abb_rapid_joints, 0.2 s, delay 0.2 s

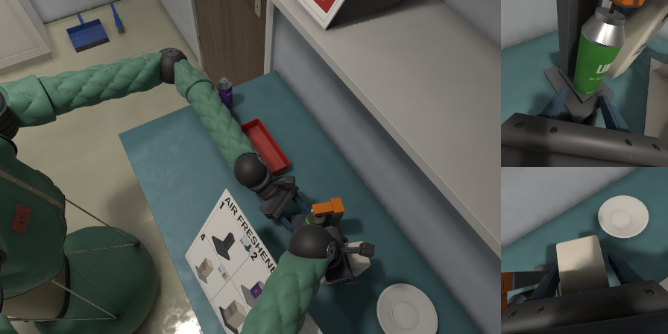R joints 118 50 -119 102 -105 60 62, 901 -317 923, 56 -4 -83, -8 -100 0, 85. L joints 76 25 -80 102 -133 48 38, 841 -169 835, 55 -62 -56, -75 -66 0, 60. Torso joints 480. Camera 625 -468 1761, 11 47 -87, 97 -24 0
T_ROB_R: MoveAbsJ [117.5,50.1,-119.4,102.2,-105.1,59.6,61.7], vmax, fine, tool0;
T_ROB_R: g_MoveTo 84.7;
T_ROB_L: MoveAbsJ [75.6,24.6,-80.1,102.3,-133.2,47.6,37.7], vmax, fine, tool0;
T_ROB_L: g_MoveTo 59.9;
Set_torso [479.8];

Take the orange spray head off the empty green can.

T_ROB_R: MoveAbsJ [119.8,50.9,-119.7,103.9,-103.9,60.8,61.8], vmax, fine, tool0;
T_ROB_L: MoveAbsJ [75.6,24.4,-80.5,101.9,-132.6,48.0,37.4], vmax, fine, tool0;
